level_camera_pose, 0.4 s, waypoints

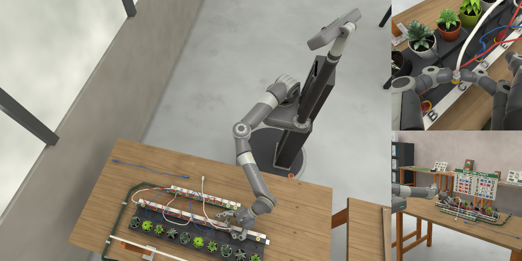R 46 1473 217, -66 66 -36, -48 0 88, 7, tips 0 -17 157, 30 94 176, 0 13 159, -30 99 175. Base. Camera 1547, -8 86 50, 100 9 0
R512868304434566464452500588007t500500500i500500500m500500500r500500500 B500500500

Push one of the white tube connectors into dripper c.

R512869304434566464452500588000t500515491m500476485
